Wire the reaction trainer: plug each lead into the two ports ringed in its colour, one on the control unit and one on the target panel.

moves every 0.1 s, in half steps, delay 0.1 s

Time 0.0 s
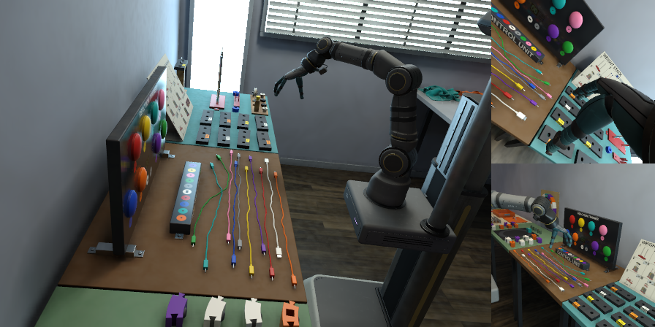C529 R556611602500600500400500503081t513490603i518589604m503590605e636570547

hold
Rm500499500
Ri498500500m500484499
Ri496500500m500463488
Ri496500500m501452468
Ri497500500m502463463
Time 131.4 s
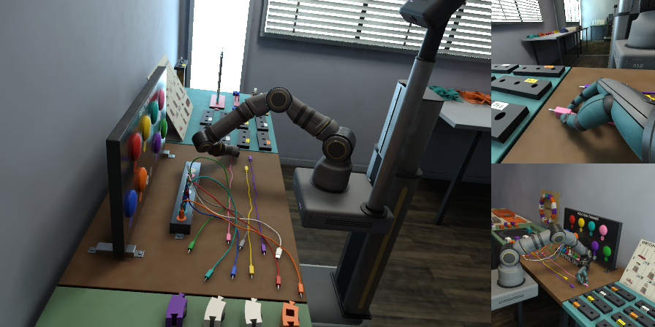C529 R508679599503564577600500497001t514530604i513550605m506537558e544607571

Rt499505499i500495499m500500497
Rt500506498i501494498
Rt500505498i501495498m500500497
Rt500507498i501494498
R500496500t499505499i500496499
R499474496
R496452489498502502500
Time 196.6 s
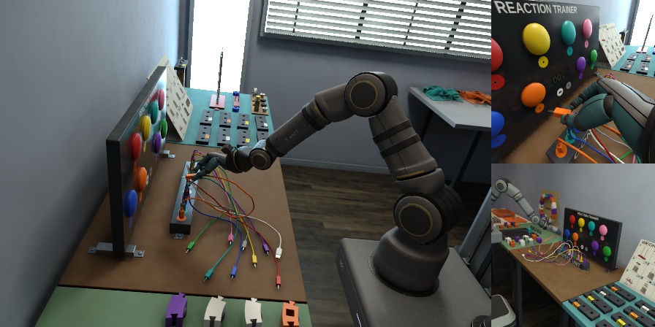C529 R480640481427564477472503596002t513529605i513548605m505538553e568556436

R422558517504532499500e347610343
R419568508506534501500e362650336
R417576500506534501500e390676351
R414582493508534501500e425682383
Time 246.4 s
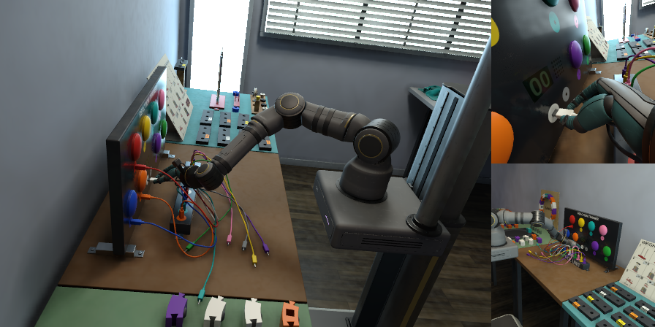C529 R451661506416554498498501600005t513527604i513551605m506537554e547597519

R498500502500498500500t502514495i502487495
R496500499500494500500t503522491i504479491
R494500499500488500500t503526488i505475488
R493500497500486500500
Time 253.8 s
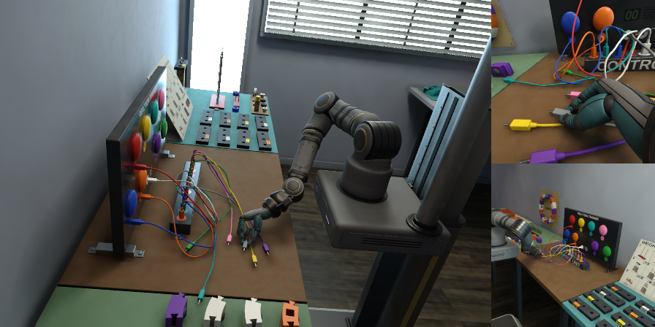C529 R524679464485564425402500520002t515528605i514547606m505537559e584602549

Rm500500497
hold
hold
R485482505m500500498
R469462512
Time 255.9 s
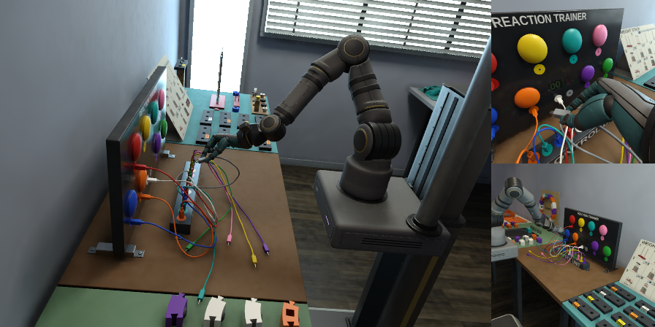C529 R486633502437564456443501582002t513528605i513548606m505538555e584552528

R436530594502552500500
R427540584500550500500t501511497i502489497e425556508
R420558566500550500500t501512497i502487496m500500499e409576507
R418572548500548500500t501513496i502486495m500500498e400592501
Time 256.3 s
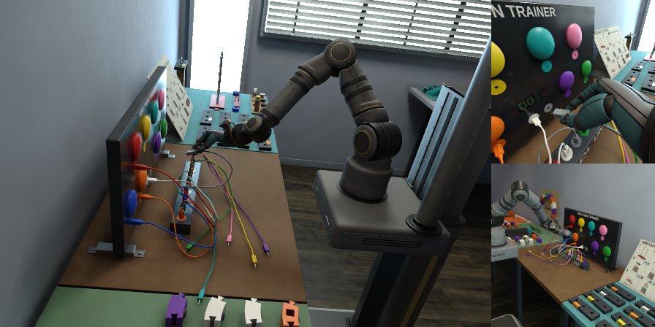C529 R475638516427564474467501594002t513528605i514548607m505538555e574559529

R420586526502544500500t501514495i502484494
R423596510502542500500t501515495i502484494
R427600500502538500500m500500499
R430596495500536498500
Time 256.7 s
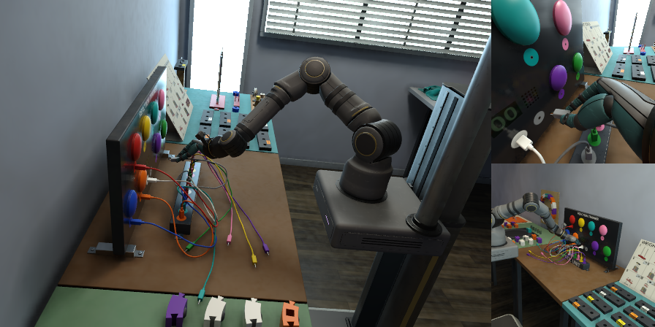C529 R463651520423564492490500599002t513528605i513547606m505538553e557575526

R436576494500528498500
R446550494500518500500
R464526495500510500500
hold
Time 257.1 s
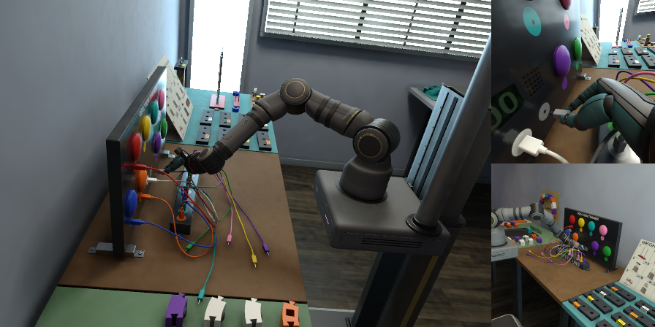C529 R454661519424564502502500600002t513528605i513547606m505538553e548587519

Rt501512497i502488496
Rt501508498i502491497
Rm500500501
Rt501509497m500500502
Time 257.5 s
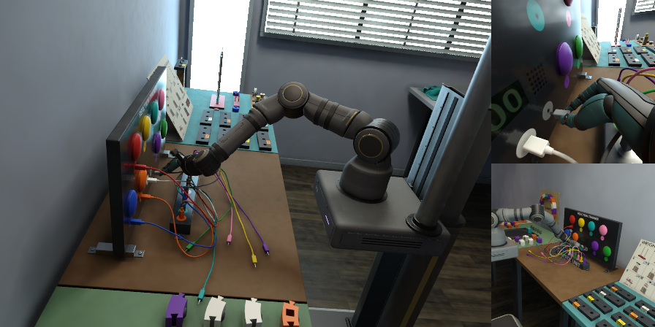C529 R453662519424564502503500600002t513528605i514548606m505538553e548588518

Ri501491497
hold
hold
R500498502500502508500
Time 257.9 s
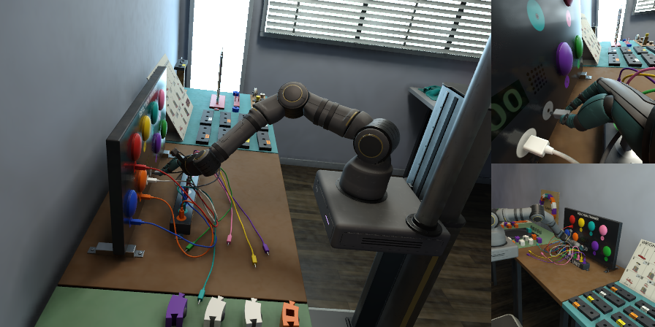C529 R453662519424564502503500600002t513528605i513548606m505538555e548588518

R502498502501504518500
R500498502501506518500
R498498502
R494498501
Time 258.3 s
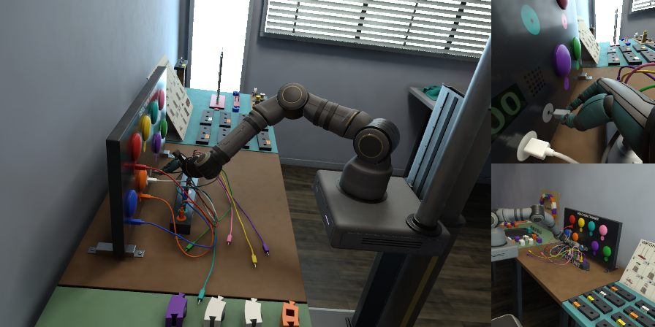C529 R453661520419558504505500600002t513528605i513548606m505538555e547589518

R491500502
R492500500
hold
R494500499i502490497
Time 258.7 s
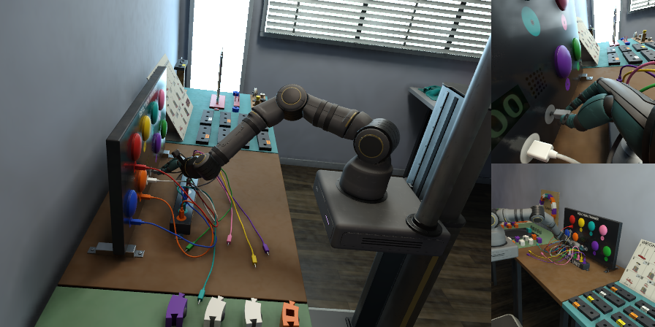C529 R452661520418558505506500600002t513528605i513548606m505538555e547590518

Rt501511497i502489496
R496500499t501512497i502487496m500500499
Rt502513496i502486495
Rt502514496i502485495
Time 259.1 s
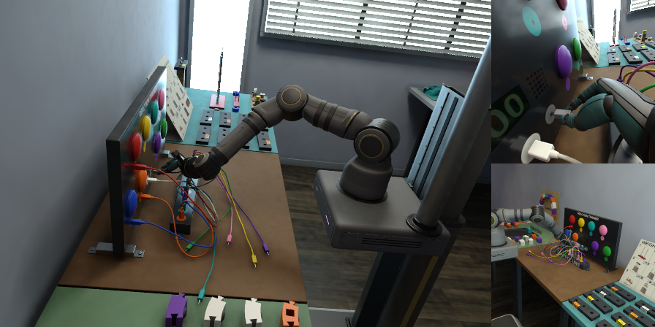C529 R452661520418558505506500600002t513529605i513548606m505538554e547590517

Rt502515495i503484494m500500499
R496500499500498502500t502517494i503482493
R496500501500490502500t504524490i505474488
R494500501500480500500t505529486i505469483e512496521
R492500499500472500500t506529486i502469482
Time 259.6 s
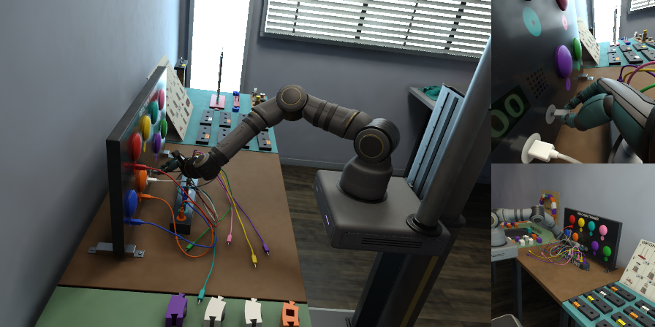C529 R451661520418557503504500600000t511530605i516547607m506538553e548590518

R491500496500470500500
R491500494500478500500t507529486i506470483
R489500492
hold
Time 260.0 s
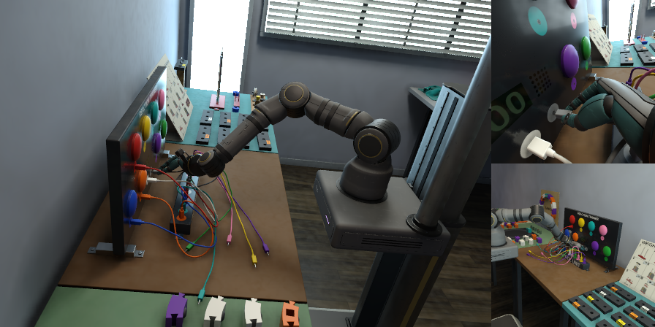C529 R451661520418557492491500600001t512529605i513547606m506538553e550588522

hold
hold
R494500497
R500500500t505525489i505474487m500500499
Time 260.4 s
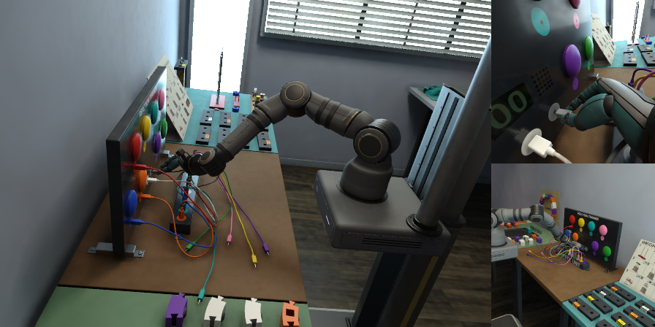C529 R451661519418557492490500599001t513529605i513547606m506538553e550588522

R506498501t505523491i505477489
R510500502t504521492i504479491
R510500500t503519493i504480492
Rt501516495i503484494
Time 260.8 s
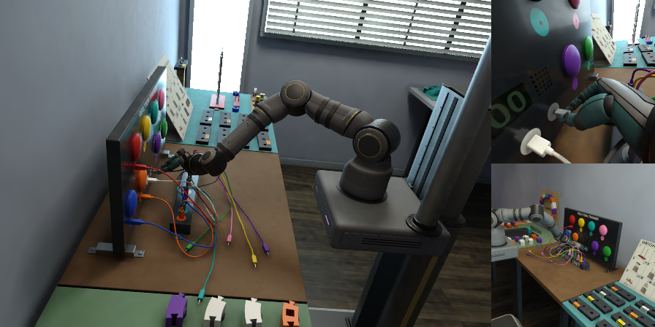C529 R452661519419557491489500599001t516529605i513547606m506538552e550587522

Rt500510497i502489496
Rt499509498i502490497m500500501
hold
Rt499509497i501490497m500500502
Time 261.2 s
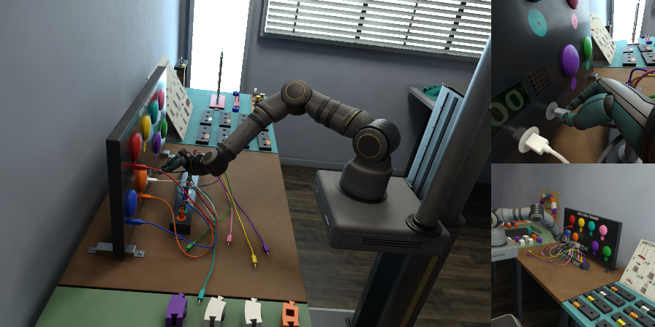C529 R453661519419557491489500599002t515528605i514548607m506538553e551587523

Ri501490497
R501502504500498502500
R503506507499498506500
R500506508m500500501
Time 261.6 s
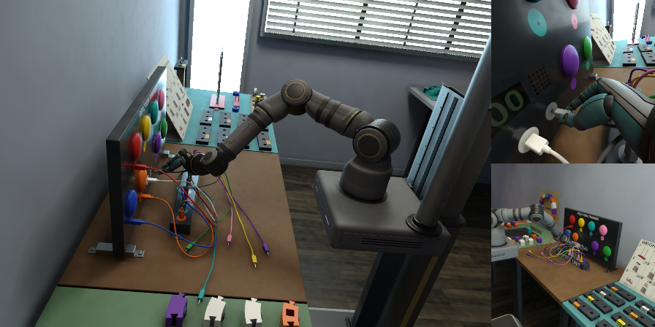C529 R453661520418557491489500599002t515528605i513548607m506538554e551587523

R497504506499500504500
R493502503
R492500500
R492500499
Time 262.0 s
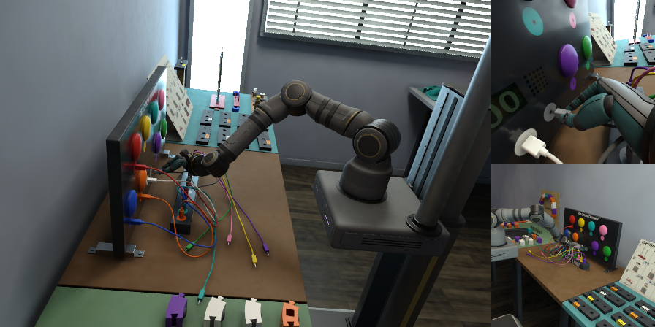C529 R452662520417555490488500599002t515528605i513548607m506538555e551588523

hold
hold
R496500499t500510497i502489496
Rt500511497i502488496m500500499
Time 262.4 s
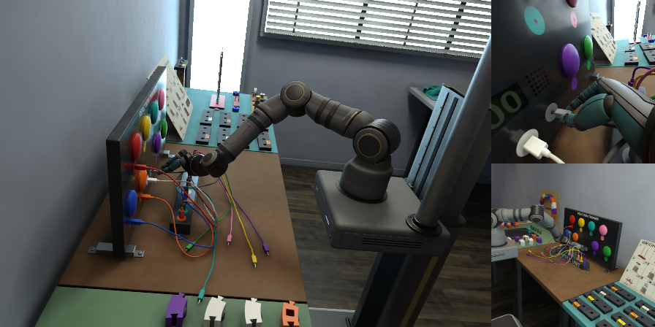C529 R452662520417555490489500599002t514528605i513548607m506538555e550588523

Rt500512496i503487495
Rt500513496i502485495m500500498
Rt500515495i502484494
Rt501518494i503481492
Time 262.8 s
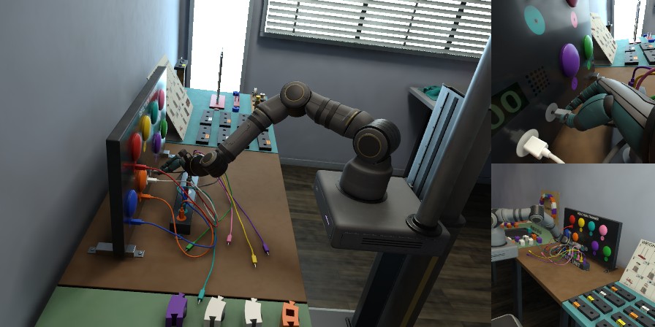C529 R451662520417555490489500599002t513528605i513548606m506538554e550589523

R496500497t503526489i506473486
R495500495t504530486i507470483
R491500492
R490500490i506471484
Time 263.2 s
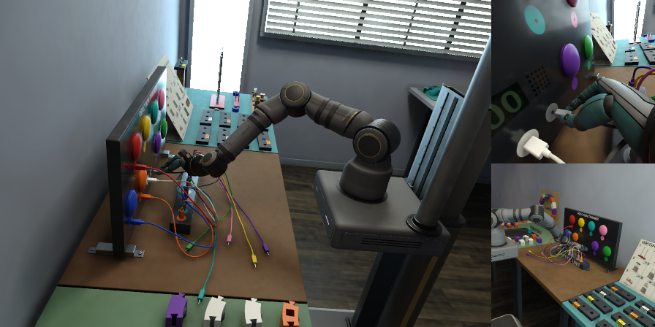C529 R451662520417555490489500599001t513528605i513546606m506538553e550589522

R490500490
R490502490
hold
R489502492
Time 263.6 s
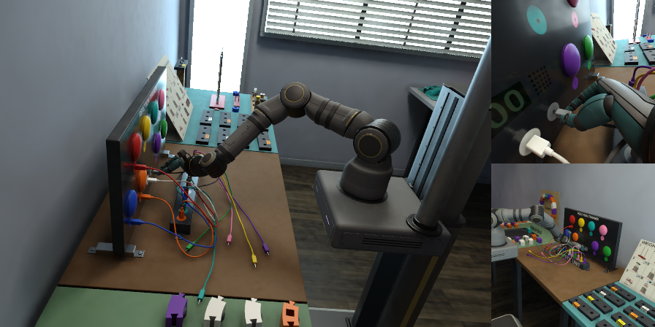C529 R451662520417555491489500599001t513528605i513546606m506538553e550589522

hold
hold
hold
R494500497t504528487i506473485m500500499
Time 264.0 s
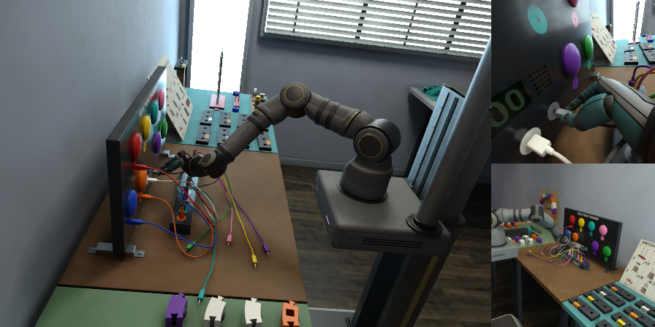C529 R451662519417555491489500599001t513528605i513546606m506538553e550589522

R500498502t503525490i505476489
R506498503t502522491i504478490
R510498502t502520492i504480491
R510500500t502519493i504481492
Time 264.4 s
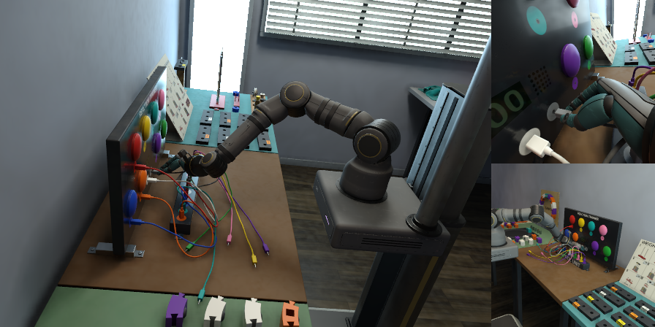C529 R452661520417555490489500599001t513529605i513547606m506538552e550588522

Rt501513496i502486495
Rt501509498i502491497
Rm500500501
Rm500500502
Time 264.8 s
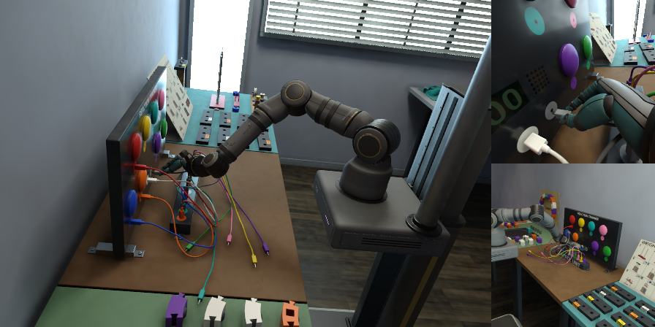C529 R453662520417555490489500599003t513528605i514547606m506538553e551588523

Ri501491497
hold
R502498500499506506500
R502498500500510512500t501509497m500499501
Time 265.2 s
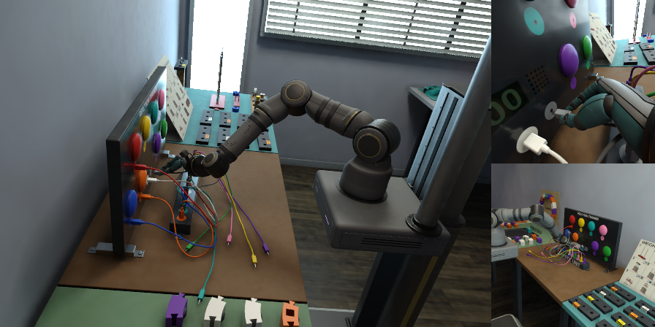C529 R453661520417555491489500599002t513528605i513548606m506538554e551588523

R500498500500510512500
R498498502
R494498501
R492498500
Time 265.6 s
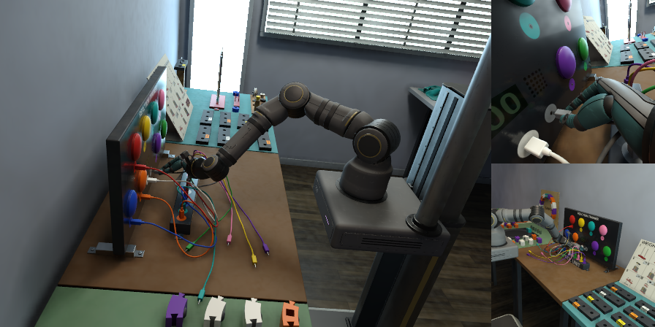C529 R452661520414550494493500600002t514528605i513548606m506537555e550590522

R492500499
R494500499
R496500499
R496500499t501510497
Rt501511497i502489496
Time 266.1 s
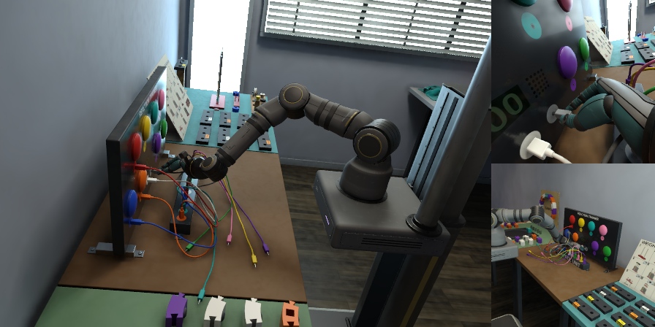C529 R452661520414550494493500600002t513528605i513548606m506537555e549590522

Rt501512497i502488496m500501499
Rt501513496i502487495m500501498
Rt502515496i503486495
Rt502518494i503481493
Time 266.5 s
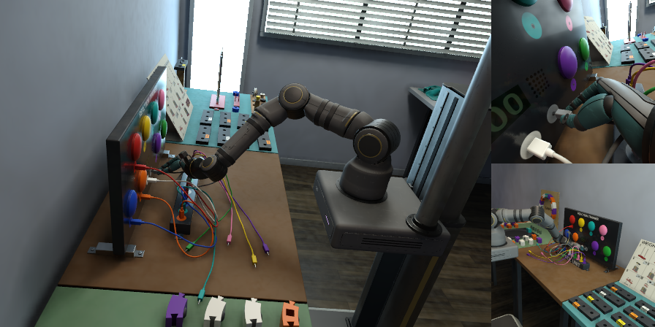C529 R451661520414550494493500600002t513528605i513548606m506538554e549590522

R496500499500498500500t503527488i505474487
R494500497500494500500t504529486i504469483
R491502494500492500500t505529486i504469482
R491502494500492500500i505469483
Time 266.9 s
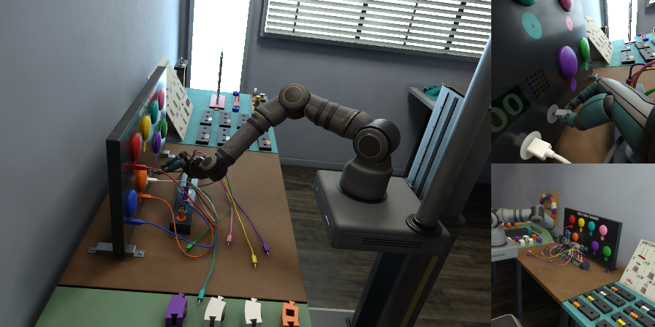C529 R451661520414550493492500600000t512530605i514547606m506538553e550590522

R489502494
R489502494
hold
hold
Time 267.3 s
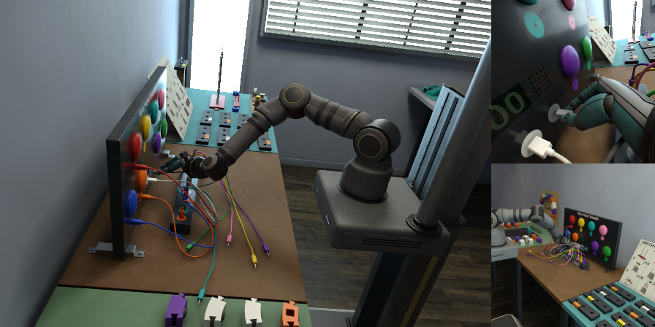C529 R451661520414550491490500600000t512530605i513548606m506538553e550590522

hold
R494500497t505525489i505473487m500500499
R500498500t505522491i505476489
R506498501t505520492i504478490
R508500501t504518493i504480491
R508500501t503517494i504481492
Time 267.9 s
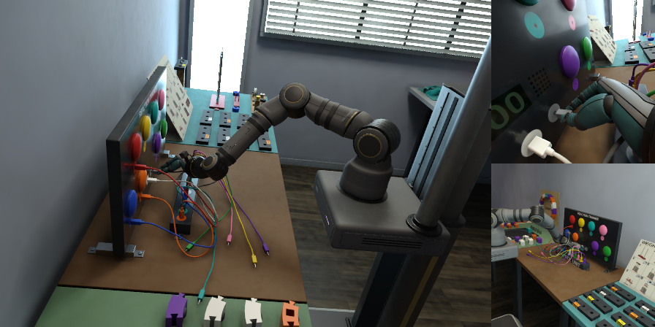C529 R451661519414550491489500599001t515529605i513548606m506538552e550589522

Rt501514495i503484494
Rt500510497i502489496
Rt499508498i501490497m500500501
Ri501490497
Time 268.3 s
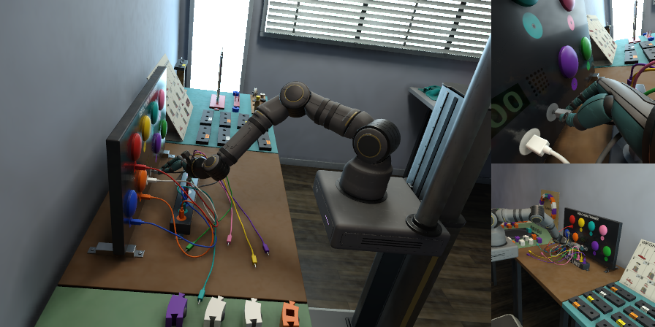C529 R452661520414550491489500599002t515529605i514548606m506538552e550589523

Rm500500502
hold
R502502502500500502500
R501506504499500504500
